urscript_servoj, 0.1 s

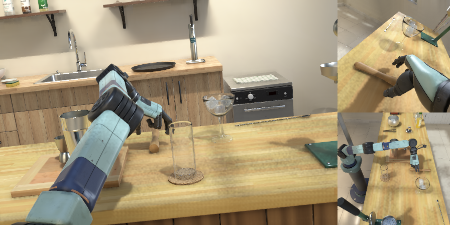R joints -70 65 57 35 -86 86 104, 189 765 61, -4 26 -96, 100 -1 -4, 83, tips 15 -2 125, 24 96 126, 6 95 126, -10 40 66, -22 39 59. Camera 288 -679 469, -3 97 -24, 99 0 -11
servoj([-1.2198, 1.1279, 0.9931, 0.6023, -1.4987, 1.5081, 1.8113])
rq_move(35)
set_thumb([0.015, -0.002, 0.125])
set_index([0.024, 0.096, 0.126])
set_middle([0.006, 0.095, 0.126])
set_ring([-0.010, 0.040, 0.066])
set_little([-0.022, 0.039, 0.059])

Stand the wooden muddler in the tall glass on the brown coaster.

servoj([-1.2412, 1.1506, 0.9836, 0.5672, -1.5047, 1.4910, 1.8118])
set_index([0.024, 0.096, 0.125])
set_middle([0.006, 0.096, 0.126])
set_ring([-0.010, 0.040, 0.065])
set_little([-0.021, 0.039, 0.059])
